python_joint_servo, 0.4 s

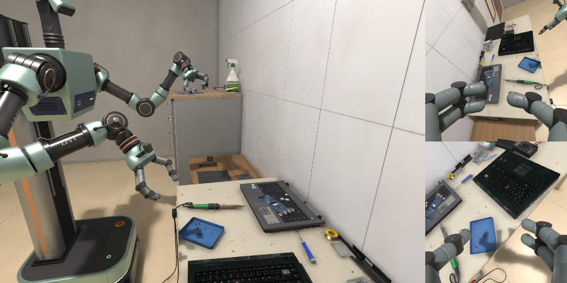R joints -17 51 136 13 -82 170, 446 -397 244, 59 -30 -75, -66 -72 -23, 70, tips 0 -44 144, 12 43 145, -12 43 145. L joints 50 2 95 55 -107 27, 613 71 493, 30 -76 -58, -92 -6 -40, 26, tips 0 22 130, 12 -21 131, -12 -21 130. Torso joints 522. Camera 486 -1007 575, 16 94 -30, 98 -17 -1
right.servo_j([-0.305, 0.886, 2.375, 0.233, -1.438, 2.973])
right.gripper.move(0.070)
right.move_thumb(0.000, -0.044, 0.144)
right.move_index(0.012, 0.043, 0.145)
right.move_middle(-0.012, 0.043, 0.145)
left.servo_j([0.872, 0.035, 1.659, 0.955, -1.874, 0.471])
left.gripper.move(0.026)
left.move_thumb(0.000, 0.022, 0.130)
left.move_index(0.012, -0.021, 0.131)
left.move_middle(-0.012, -0.021, 0.130)
torso.move(0.522)

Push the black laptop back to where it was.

finish()
